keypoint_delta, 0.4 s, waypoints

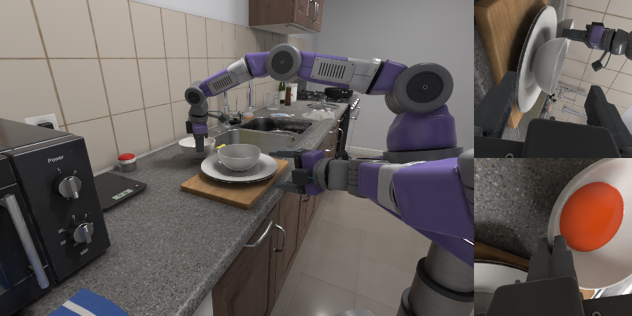R -148 315 904, -8 96 29, -26 -30 92, 5. L 104 266 587, -64 24 73, -16 -97 18, 75. Camera 1310, 0 37 93, 100 1 0

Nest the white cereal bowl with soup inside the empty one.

R500448498498498508501500499 L501500499
